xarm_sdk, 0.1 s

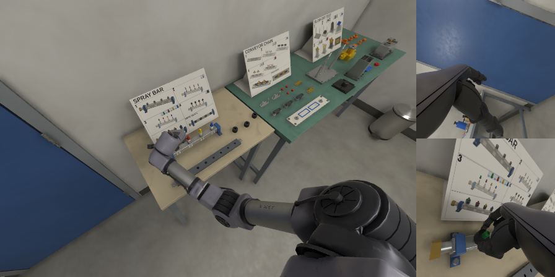R 596 -310 938, 0 -1 -100, 59 -81 1, 12, tips 14 28 124, 22 65 126, 5 44 67, -11 40 60, -27 38 55. L 503 376 930, 42 55 -72, -89 9 -45, 96, tips 15 12 123, 26 -105 124, 5 -106 125, -16 -106 122, -40 -102 103. Base. Head -53 56. Camera 203 -57 1655, 34 -44 -83, -80 -60 0
right.set_servo_cartesian([596.1, -309.6, 938.0, 179.6, 0.1, 35.9])
right.set_gripper_position(102)
right.move_thumb(13.8, 27.8, 124.1)
right.move_index(22.1, 65.2, 125.5)
right.move_middle(5.0, 43.6, 67.3)
right.move_ring(-11.4, 40.0, 59.7)
right.move_little(-27.1, 37.6, 54.5)
left.set_servo_cartesian([503.0, 376.0, 929.5, -148.2, 31.6, -77.7])
left.set_gripper_position(850)
left.move_thumb(15.0, 12.0, 123.1)
left.move_index(25.9, -105.4, 124.4)
left.move_middle(5.0, -106.2, 125.3)
left.move_ring(-16.1, -106.3, 121.7)
left.move_little(-39.7, -102.0, 103.2)
base.move(0.0, 0.0, 0.0)
head.move(-52.9, 56.1)

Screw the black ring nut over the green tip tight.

right.set_servo_cartesian([595.5, -310.0, 938.1, 180.1, 0.1, 35.1])
right.set_gripper_position(0)
right.move_thumb(19.7, 63.9, 108.9)
right.move_index(19.1, 29.2, 106.5)
right.move_middle(5.0, 43.6, 64.8)
right.move_ring(-11.4, 40.5, 58.3)
right.move_little(-27.1, 38.7, 52.8)
left.set_servo_cartesian([502.8, 375.9, 929.4, -148.3, 31.6, -77.7])
base.move(0.3, 0.0, 0.0)
